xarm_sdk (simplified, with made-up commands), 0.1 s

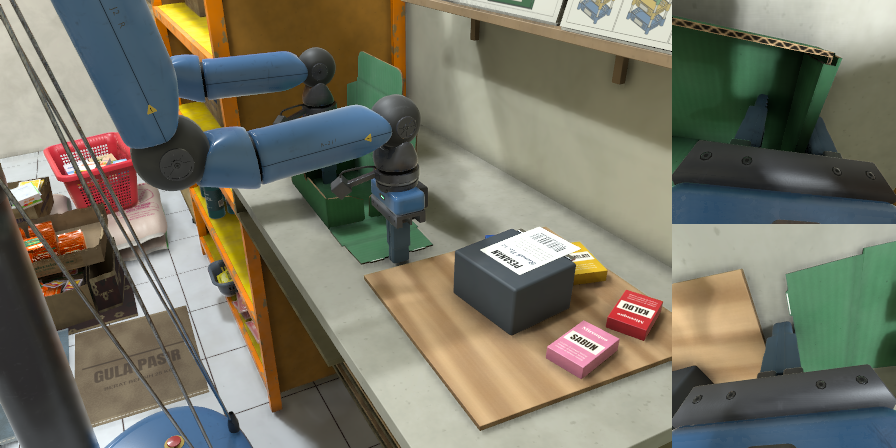R 456 -271 883, 0 -3 -100, 16 99 -3, 0. L 514 79 884, 0 -2 -100, 16 99 -1, 40. Base. Camera -18 -949 1401, 41 77 -48, 86 -50 -6
right.set_servo_cartesian([456.1, -270.7, 883.4, -178.4, 0.2, 170.5])
right.set_gripper_position(0)
left.set_servo_cartesian([514.4, 78.8, 884.4, -179.1, 0.2, 170.8])
left.set_gripper_position(361)
base.move(0.0, 0.0, 0.0)

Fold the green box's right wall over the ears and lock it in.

right.set_servo_cartesian([459.1, -260.0, 881.1, -177.9, 0.1, 170.5])
right.set_gripper_position(10)
left.set_servo_cartesian([514.2, 79.5, 878.9, -179.7, 0.1, 170.8])
left.set_gripper_position(362)
base.move(0.0, -0.1, 0.0)
